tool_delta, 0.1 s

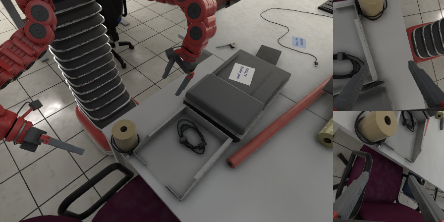R -271 561 267, 72 69 -2, 63 -67 -39, 80. L 32 533 532, -34 94 -2, -55 -18 81, 80. Camera 730, 2 80 60, 100 -2 0

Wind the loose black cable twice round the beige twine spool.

R500501497500501500500 L498503496498500501500
